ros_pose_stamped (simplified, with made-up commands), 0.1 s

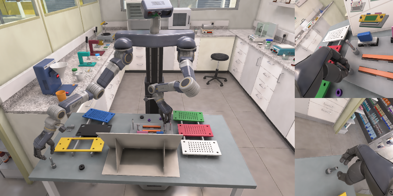R 634 -567 100, 0 0 -100, 77 -64 0, 26, tips 15 27 124, 24 67 125, 6 68 125, -10 41 66, -21 39 60. L 298 70 60, 12 5 -99, -76 -64 -13, 0, tips 14 -40 124, 25 -54 126, 6 -52 124, -10 -43 56, -22 -42 51. Base. Camera 1283 -4 854, -85 -4 -52, -3 100 -2
right_pose: {position: {x: 0.6337, y: -0.5665, z: 0.1001}, orientation: {x: -0.906, y: -0.422, z: -0.001, w: 0.001}}
right_gripper: {position: 0.0259}
right_thumb: {thumb_x: 0.0150, thumb_y: 0.0266, thumb_z: 0.1239}
right_index: {index_x: 0.0237, index_y: 0.0675, index_z: 0.1254}
right_middle: {middle_x: 0.0064, middle_y: 0.0676, middle_z: 0.1251}
right_ring: {ring_x: -0.0099, ring_y: 0.0405, ring_z: 0.0659}
right_little: {little_x: -0.0210, little_y: 0.0395, little_z: 0.0595}
left_pose: {position: {x: 0.2982, y: 0.0698, z: 0.0596}, orientation: {x: -0.904, y: 0.422, z: -0.046, w: 0.049}}
left_gripper: {position: 0.0000}
left_thumb: {thumb_x: 0.0137, thumb_y: -0.0396, thumb_z: 0.1235}
left_index: {index_x: 0.0246, index_y: -0.0535, index_z: 0.1259}
left_middle: {middle_x: 0.0059, middle_y: -0.0521, middle_z: 0.1242}
left_ring: {ring_x: -0.0102, ring_y: -0.0427, ring_z: 0.0558}
left_little: {little_x: -0.0218, little_y: -0.0417, little_z: 0.0507}
base: {forward: 0.0000, left: 0.0000, turn_left: 0.000}

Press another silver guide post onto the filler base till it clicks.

right_pose: {position: {x: 0.6337, y: -0.5665, z: 0.0999}, orientation: {x: -0.906, y: -0.422, z: -0.001, w: 0.001}}
right_thumb: {thumb_x: 0.0151, thumb_y: 0.0267, thumb_z: 0.1240}
right_index: {index_x: 0.0232, index_y: 0.0671, index_z: 0.1248}
right_ring: {ring_x: -0.0099, ring_y: 0.0405, ring_z: 0.0658}
right_little: {little_x: -0.0208, little_y: 0.0395, little_z: 0.0597}
left_pose: {position: {x: 0.2986, y: 0.0698, z: 0.0524}, orientation: {x: -0.904, y: 0.422, z: -0.046, w: 0.049}}
left_thumb: {thumb_x: 0.0161, thumb_y: -0.0517, thumb_z: 0.1190}
left_index: {index_x: 0.0221, index_y: -0.0449, index_z: 0.1227}
left_middle: {middle_x: 0.0057, middle_y: -0.0478, middle_z: 0.1222}
left_ring: {ring_x: -0.0103, ring_y: -0.0430, ring_z: 0.0554}
left_little: {little_x: -0.0211, little_y: -0.0409, little_z: 0.0514}
